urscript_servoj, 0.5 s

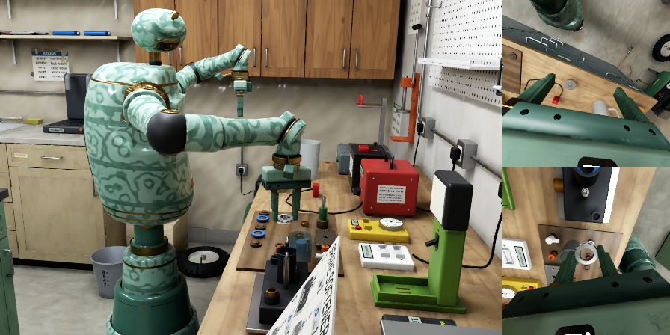R joints 83 76 -84 108 119 -105 -35, 408 -407 151, 0 0 -100, -98 -18 0, 39. L joints 135 79 -107 130 157 -129 98, 309 341 310, 0 0 -100, 0 100 0, 110. Torso joints 414. Base. Camera 276 -1489 542, 4 97 -24, 100 -4 1
servoj([1.4509, 1.3190, -1.4622, 1.8845, 2.0834, -1.8326, -0.6046]) # right
rq_move(164) # right
servoj([2.3543, 1.3810, -1.8724, 2.2641, 2.7424, -2.2515, 1.7142]) # left
rq_move(0) # left
set_torso([0.414])
set_base([0.000, 0.000, 0.0000])

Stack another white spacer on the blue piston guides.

servoj([1.4617, 1.4539, -1.4026, 1.6485, 2.1547, -1.9008, -0.7213]) # right
rq_move(178) # right
set_base([0.000, 0.000, -0.0003])
